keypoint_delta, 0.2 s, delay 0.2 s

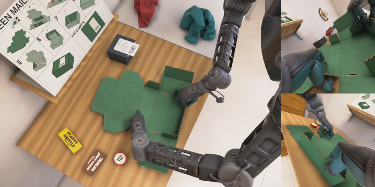R 162 1081 445, -7 100 -7, -100 -7 -6, 0, tips 17 34 123, 20 48 125, 5 44 121, -11 43 120. L -47 1116 361, -4 97 23, 15 24 -96, 29, tips 15 -16 107, 16 -77 107, 6 -43 74, -9 -40 66. Base. Camera 1138, -4 91 42, 100 4 0

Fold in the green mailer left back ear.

R499504500499500499499500499t502530486i499481491m500499499r500500500 L504474479505500503507503495t510496497i500500500m500500500r499502500 B500500500
